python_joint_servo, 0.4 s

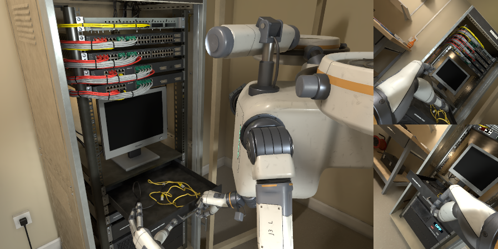R joints -39 26 -48 103 -93 -66 114, 204 -130 45, 49 -12 -86, 83 -23 50, 0, tips 15 40 124, 17 52 126, 6 44 68, -10 41 60, -22 40 55. L joints -6 35 -27 81 -16 61 119, 336 75 216, -12 -99 10, -93 7 -37, 96, tips 15 12 123, 21 -106 124, 4 -106 125, -13 -107 122, -28 -104 102. Torso joints 599. Camera 209 699 765, 5 -93 -38, -100 -6 0
right.servo_j([-0.679, 0.445, -0.838, 1.798, -1.617, -1.149, 1.997])
right.gripper.move(0.000)
right.move_thumb(0.015, 0.040, 0.124)
right.move_index(0.017, 0.052, 0.126)
right.move_middle(0.006, 0.044, 0.068)
right.move_ring(-0.010, 0.041, 0.060)
right.move_little(-0.022, 0.040, 0.055)
left.servo_j([-0.108, 0.610, -0.463, 1.420, -0.280, 1.072, 2.073])
left.gripper.move(0.096)
left.move_thumb(0.015, 0.012, 0.123)
left.move_index(0.021, -0.106, 0.124)
left.move_middle(0.004, -0.106, 0.125)
left.move_ring(-0.013, -0.107, 0.122)
left.move_little(-0.028, -0.104, 0.102)
torso.move(0.599)

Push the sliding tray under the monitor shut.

right.servo_j([-0.624, 0.416, -0.841, 1.663, -1.630, -1.133, 2.083])
right.move_thumb(0.015, 0.043, 0.123)
right.move_index(0.018, 0.048, 0.124)
right.move_middle(0.007, 0.044, 0.068)
right.move_little(-0.021, 0.040, 0.055)
